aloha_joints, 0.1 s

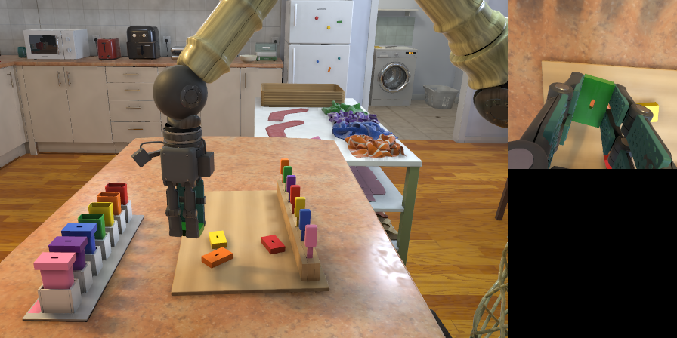R joints 143 23 -9 97 -18 -44 42, 735 -484 98, 0 1 -100, -77 -64 0, 30. Torso joints 649. Base. Camera 1112 126 454, -62 -71 -34, -75 66 1
[2.494, 0.398, -0.151, 1.695, -0.310, -0.759, 0.737, 0.27, 0.649, 0.000, 0.000, 0.000]

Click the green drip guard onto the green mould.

[2.462, 0.435, -0.143, 1.569, -0.320, -0.839, 0.664, 0.00, 0.649, 0.000, 0.000, 0.000]
